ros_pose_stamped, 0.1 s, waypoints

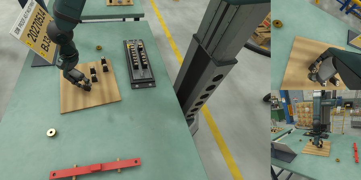R 597 112 42, -52 30 -80, 69 -40 -60, 19, tips 15 23 124, 15 71 126, 6 43 74. Base. Camera 508 550 555, -18 -57 -80, -97 25 4
pose: {position: {x: 0.5969, y: 0.1124, z: 0.0417}, orientation: {x: -0.822, y: -0.473, z: 0.158, w: 0.275}}
gripper: {position: 0.0191}
thumb: {thumb_x: 0.0152, thumb_y: 0.0229, thumb_z: 0.1244}
index: {index_x: 0.0154, index_y: 0.0707, index_z: 0.1256}
middle: {middle_x: 0.0063, middle_y: 0.0434, middle_z: 0.0741}
base: {forward: 0.0000, left: 0.0000, turn_left: 0.000}

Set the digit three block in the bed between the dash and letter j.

pose: {position: {x: 0.5965, y: 0.1122, z: 0.0414}, orientation: {x: -0.825, y: -0.470, z: 0.158, w: 0.273}}
gripper: {position: 0.0147}
thumb: {thumb_x: 0.0153, thumb_y: 0.0247, thumb_z: 0.1245}
index: {index_x: 0.0154, index_y: 0.0687, index_z: 0.1256}
middle: {middle_x: 0.0063, middle_y: 0.0435, middle_z: 0.0743}
base: {forward: -0.0002, left: 0.0000, turn_left: 0.000}
